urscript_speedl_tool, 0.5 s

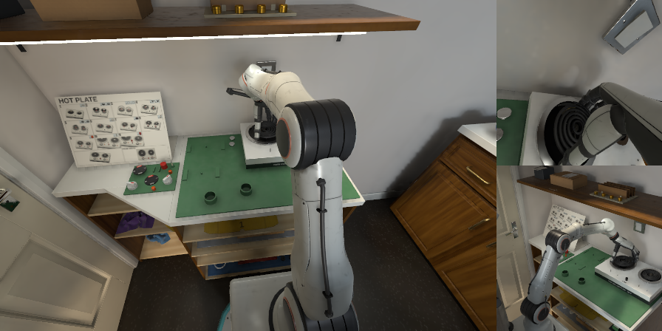R 77 522 755, 5 100 -5, 47 2 88, 136, tips 21 -14 176, 30 144 177, 6 145 178, -18 138 173, -39 138 150. Base. Head -7 46. Camera 631, 0 72 70, 100 0 0

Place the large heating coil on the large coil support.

speedl(in_tool([0.001, 0.000, 0.001, 0.00, 0.00, 0.00]), a=5)
rq_move(1)
set_thumb([-0.001, -0.045, -0.010])
set_index([0.000, 0.030, -0.005])
set_middle([0.000, 0.017, 0.000])
set_ring([0.000, 0.006, 0.000])
set_little([0.000, 0.004, -0.002])
set_base([0.000, 0.000, 0.000])
set_head([0.00, 0.00])
